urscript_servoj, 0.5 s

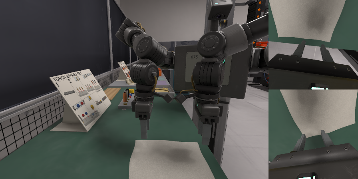R joints 114 6 -124 85 -60 26 -126, 571 -97 82, -1 0 -100, 91 42 -1, 52. L joints 115 9 -116 105 -63 18 119, 490 80 83, 0 0 -100, -91 -42 0, 52. Torso joints 678. Base. Camera 973 168 349, -77 -60 -23, -61 79 -3
servoj([1.9840, 0.1077, -2.1633, 1.4911, -1.0535, 0.4602, -2.1997]) # right
rq_move(134) # right
servoj([1.9987, 0.1557, -2.0320, 1.8278, -1.0909, 0.3172, 2.0820]) # left
rq_move(133) # left
set_torso([0.678])
set_base([0.000, 0.000, 0.0000])

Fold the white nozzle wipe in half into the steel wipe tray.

servoj([1.8804, -0.0322, -2.2861, 1.1604, -0.9906, 0.5599, -2.4390]) # right
servoj([1.9188, 0.1323, -2.1014, 1.6723, -1.0585, 0.2949, 2.0667]) # left
set_torso([0.677])
set_base([0.000, 0.000, 0.0002])
